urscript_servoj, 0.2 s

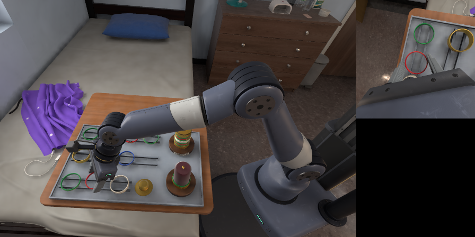R joints 18 48 62 14 47 146, 686 -162 53, 43 5 -90, 14 -99 2, 59. Torso joints 383. Base. Camera 566 165 644, -27 -62 -74, -94 33 7
servoj([0.3162, 0.8297, 1.0822, 0.2501, 0.8275, 2.5440])
rq_move(118)
set_torso([0.383])
set_base([0.000, 0.000, 0.0000])

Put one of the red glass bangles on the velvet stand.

servoj([0.3174, 0.7145, 1.1788, 0.2467, 0.8464, 2.5486])
rq_move(132)
set_base([0.000, 0.000, -0.0004])
